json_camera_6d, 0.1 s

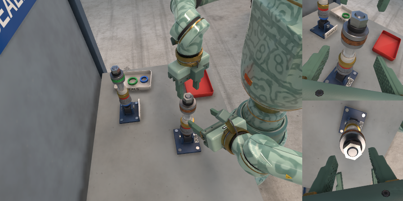R 116 -33 631, 13 64 76, 82 -49 28, 52. L 161 54 627, -37 -31 87, 88 -42 22, 74. Base. Camera 1562, -12 -63 -76
{"right": {"position": [0.116, -0.033, 0.631], "rotation": [-0.554, -0.588, 0.589, 0.823, -0.495, 0.280], "gripper": 0.052}, "left": {"position": [0.161, 0.054, 0.627], "rotation": [-0.301, -0.850, -0.433, 0.878, -0.424, 0.221], "gripper": 0.074}, "base": [0.000, 0.000, 0.000]}

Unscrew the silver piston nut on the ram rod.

{"right": {"position": [0.116, -0.031, 0.633], "rotation": [-0.555, -0.588, 0.588, 0.823, -0.495, 0.280], "gripper": 0.052}, "left": {"position": [0.161, 0.054, 0.627], "rotation": [-0.302, -0.849, -0.432, 0.878, -0.425, 0.220], "gripper": 0.074}, "base": [0.000, 0.000, 0.000]}
